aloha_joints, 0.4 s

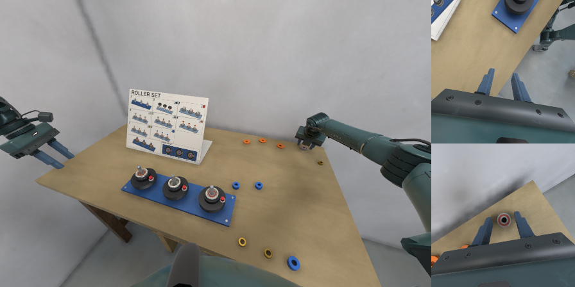R joints 73 52 -82 50 -118 59 54, 616 -563 28, 35 -35 -87, -73 -68 -1, 48. L joints 99 54 -104 50 -62 91 -100, 540 439 146, -3 -34 -94, -100 9 0, 38. Torso joints 329. Base. Camera 115 -14 490, 78 -12 -61, -16 -99 0
[1.725, 0.935, -1.821, 0.875, -1.080, 1.589, -1.738, 0.34, 1.274, 0.901, -1.428, 0.875, -2.066, 1.029, 0.940, 0.43, 0.329, 0.000, 0.000, 0.000]

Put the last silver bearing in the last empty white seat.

[1.725, 0.935, -1.821, 0.875, -1.080, 1.589, -1.738, 0.34, 1.254, 0.887, -1.429, 0.849, -2.066, 1.003, 0.939, 0.43, 0.329, 0.000, 0.000, 0.000]
